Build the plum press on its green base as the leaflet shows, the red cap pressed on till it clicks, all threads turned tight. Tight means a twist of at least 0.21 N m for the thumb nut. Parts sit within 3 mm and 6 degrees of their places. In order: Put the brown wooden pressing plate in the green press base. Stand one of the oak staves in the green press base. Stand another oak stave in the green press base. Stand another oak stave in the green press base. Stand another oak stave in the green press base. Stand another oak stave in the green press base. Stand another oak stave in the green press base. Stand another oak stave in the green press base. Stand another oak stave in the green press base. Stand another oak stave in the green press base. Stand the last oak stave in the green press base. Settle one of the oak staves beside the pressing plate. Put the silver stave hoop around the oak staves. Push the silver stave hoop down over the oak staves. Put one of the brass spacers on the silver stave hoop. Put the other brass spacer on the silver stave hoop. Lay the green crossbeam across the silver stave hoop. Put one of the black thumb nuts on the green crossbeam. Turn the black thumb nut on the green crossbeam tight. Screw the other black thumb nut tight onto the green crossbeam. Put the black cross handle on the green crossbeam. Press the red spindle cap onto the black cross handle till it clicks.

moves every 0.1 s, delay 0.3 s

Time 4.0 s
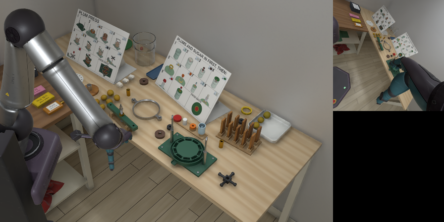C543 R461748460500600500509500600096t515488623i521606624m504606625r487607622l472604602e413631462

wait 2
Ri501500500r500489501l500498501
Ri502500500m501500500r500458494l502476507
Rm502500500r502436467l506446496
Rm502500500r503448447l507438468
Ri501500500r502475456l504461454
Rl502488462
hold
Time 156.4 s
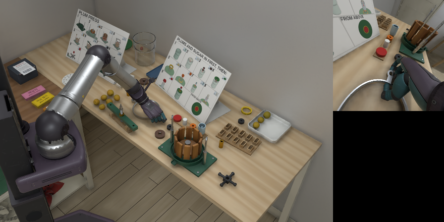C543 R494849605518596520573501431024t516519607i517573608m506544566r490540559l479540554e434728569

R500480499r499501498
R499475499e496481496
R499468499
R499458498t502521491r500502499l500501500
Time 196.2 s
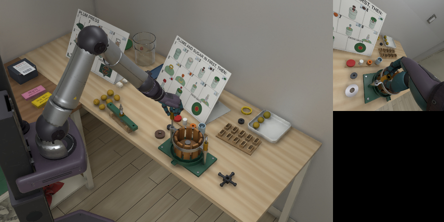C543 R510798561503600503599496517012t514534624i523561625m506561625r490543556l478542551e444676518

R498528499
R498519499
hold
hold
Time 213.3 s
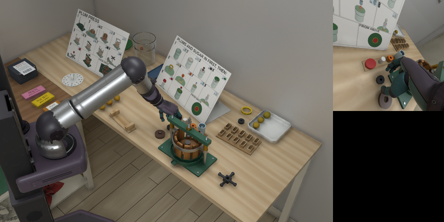C543 R508835586500600500600500492047t515516624i524577626m507578625r490540566l479539559e473716529

R500500499
hold
hold
R502500499
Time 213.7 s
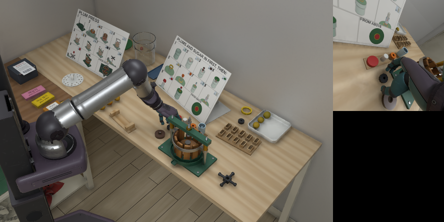C543 R508838586500600500600500492047t515516624i524577626m507578625r490540566l479539559e473718530

R504503499
R504509498
R503515498
R501517499
R500515499
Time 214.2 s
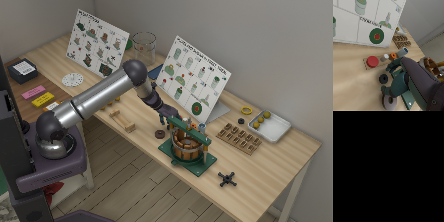C543 R509839586500600500600500492047t515516624i524577626m507578625r490540566l479539559e474719530

hold
R499504499501501500500
R499501499
hold
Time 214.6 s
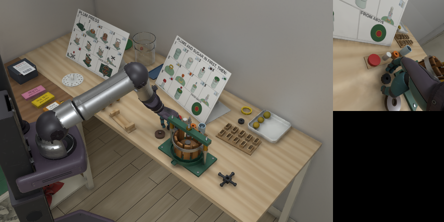C543 R509844586500600500600500492047t515516624i524577626m507578625r490540566l479539559e474722532

hold
Rt500505500i500494500m500495500
hold
Rt500505500i500494500m500495500
Rt500504500i500494500m500495500
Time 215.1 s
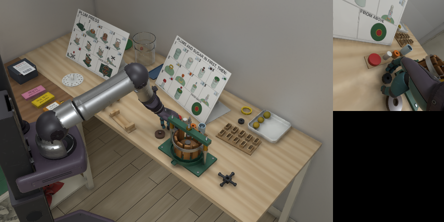C543 R509844586500600501600500491045t515517624i524576626m507577625r490540566l479539559e474723532

Rt500504500i500494500m500495500
Rt500504500i500494500m500495500
Rt500504500i500494500m500495500
Rt500504500m500495500
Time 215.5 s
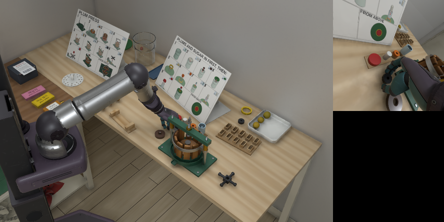C543 R509844586500600501600500491032t515522624i524568626m507570625r490540566l479539559e474723532

Rt500499500i500499499m500495500
Rt501506499i500496499m500498499
Rt502515497i499492498m499496498r500501498l500501498
Rt502522494i499490497m499494497r500500497l501500497
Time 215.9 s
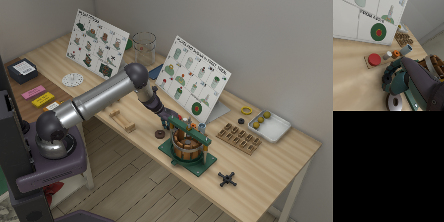C543 R509844586500600501600500491027t515523625i524564626m507566626r490540566l479539559e474723532

Rt501517496i499492498m500494498l501501497
Rt502517495i498490497m500493497r500500497l501501497
R500496499i498489497m500492497r500500497
R500482499500499500500l500500498
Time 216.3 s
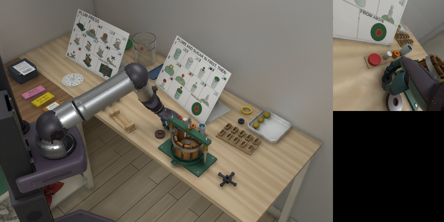C543 R509844586500600501600500491024t515526624i524564626m506565625r490540564l479539557e474723532

R500464498t502517496r500500497l500500498
R500447497500497500500
R500436495500496500500r500501497l500501498e491455475
R499431493500495500500t503518495l500501498e489452470
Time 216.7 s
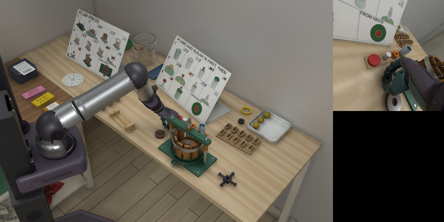C543 R509840586500600501600500492024t514525624i524563626m506565625r491540560l479540554e474720530

R499429489500495500500t503519495r499501498
R500430484500494500500t503521494i498489496m500491497r499501499l500501499
R500432477500492500500t503523493i497487496m500490496r499501499
R501439466500491500500r500501499
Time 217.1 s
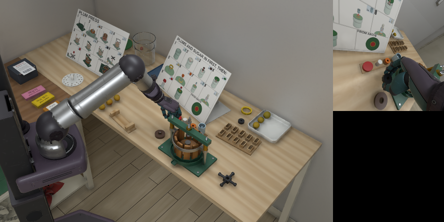C543 R509820585500600501600500496024t514525624i524563626m506565625r490541557l479541552e471705522

R501446455500489500500r500501499
R502455445500488500500r500501499
R501465442500487500500
R501483455
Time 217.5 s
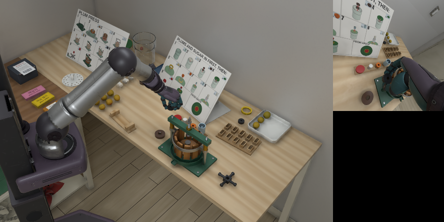C543 R510800576500600501600500505024t515525624i524563626m507565625r490542556l478542551e464689508

R500500474
R499507490
hold
R499502498
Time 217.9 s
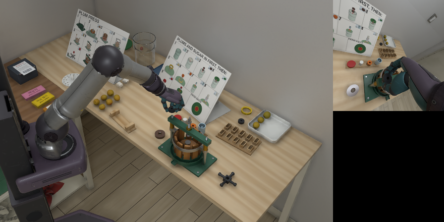C543 R510793561500600501599499517024t515525624i524563626m507565625r490543556l478542551e457680495

hold
hold
hold
R500502501502500501500
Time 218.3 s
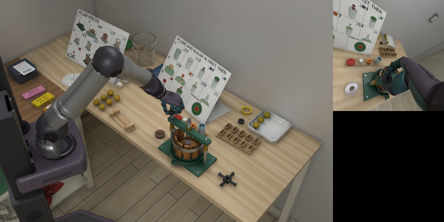C543 R510794561500600501599500517024t515525624i524563626m507565625r490543556l478542551e457680495

R501505502503500503500
R501507502
R501509501502500502500
R500509500
R499509500
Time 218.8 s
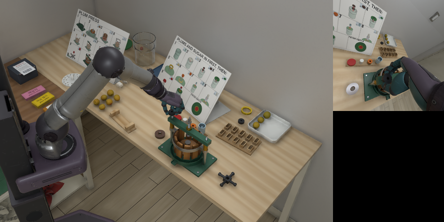C543 R511796561498600503599501517024t515525624i524563626m507565625r490543556l478542551e458681495

R498508499
R498509499
hold
hold
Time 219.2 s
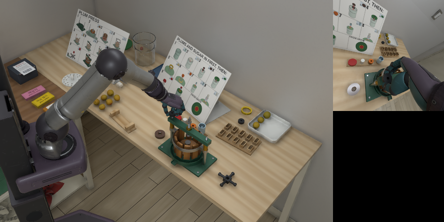C543 R511798562498600504599502517024t514526624i524563626m507565625r490543556l478542551e460683495

hold
hold
Rt502511497i499493498m500495498
Rt500499500i500499500m500499500
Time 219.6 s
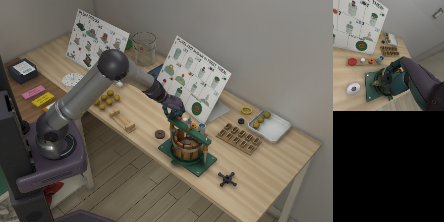C543 R511800561498600504599502517025t514525624i524564626m507566625r490543556l478542551e461684496

Rt500498500i500502500m500502500
Rt500496500i500504500m500504500
Rt500496500i499504500m500504500
Rt500498500
R499500499
hold
R498499507499499499500
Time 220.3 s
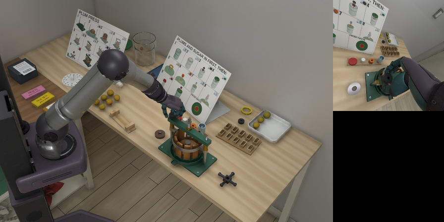C543 R511800562497600504599502517034t514521624i523569626m507571625r490543556l478542551e461684496

R495499522497499498500
R490498523497499497500
R486499509497499498500
R487499485t501501500i500504499r500498502l500499501
R494499466i500503499r500498506l501498505
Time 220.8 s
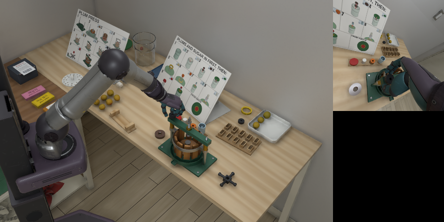C543 R510800566499600502598501518034t514521624i523569626m507571625r490543556l478542551e462685500

R505499458e493491477
R514501459m498491498
R518501473m498489497r500500502l500500502
R520501496i499492499m499496499
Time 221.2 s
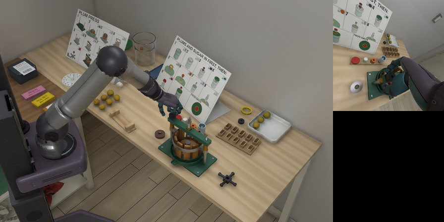C543 R508799561500600500598500519041t515522624i524576626m508579627r490541561l479540555e459682497

R517500518i500497500m500500501r500500502l500500502
R508500535m500502501r500500502
R495499539r500500502
R483498537t504503500m500501500r500500502l500500501
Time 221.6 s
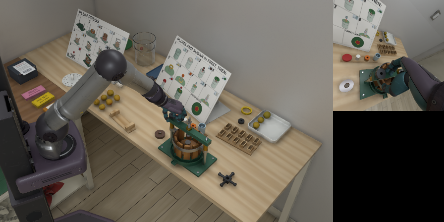C543 R514800557500600500598500518033t515522624i523571625m506569625r490541563l478540557e461683495

R478499523t508509500l500499501
R477500502t505507500
R482499479t501502500
R492499463t499499500
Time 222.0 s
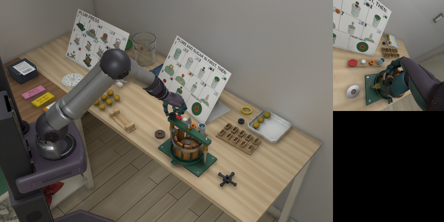C543 R511800568499600500598501518034t515522624i523571626m506571625r490541565l478540559e462685501

R504499458
R514501459t499499500m499491498
R518501473m499489497e504502485
R521501495i498491499m500496499
